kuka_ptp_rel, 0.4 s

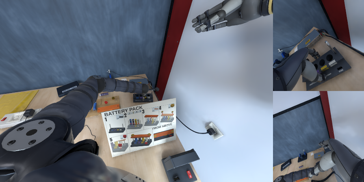R joints 83 12 -29 87 71 -86 68, 561 37 610, -16 80 -57, 98 20 0, 96, tips 15 -12 123, 21 106 124, 4 106 125, -13 107 122, -28 104 102. L joints 69 34 -100 72 37 -60 93, 651 258 32, 0 1 -100, -86 -50 0, 66, tips 15 -6 124, 24 -87 125, 6 -88 125, -9 -40 66, -21 -39 60. Torso joints 709. Base. Head 29 46. Camera 121 39 681, 61 33 -72, 48 -88 0

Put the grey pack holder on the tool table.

R: PTP_REL {A1 0.01, A2 -0.01, A3 -0.01, A4 -0.05, A5 0.00, A6 0.01, A7 -0.03}
L: PTP_REL {A1 0.00, A2 -0.02, A3 0.01, A4 -0.05, A5 0.02, A6 0.02, A7 -0.03}
L: GRIP(55.4)
L: SET_thumb({thumb_x 0.0, thumb_y -4.6, thumb_z 0.0})
L: SET_index({index_x 0.2, index_y 6.3, index_z 0.0})
L: SET_middle({middle_x 0.2, middle_y 6.6, middle_z 0.1})
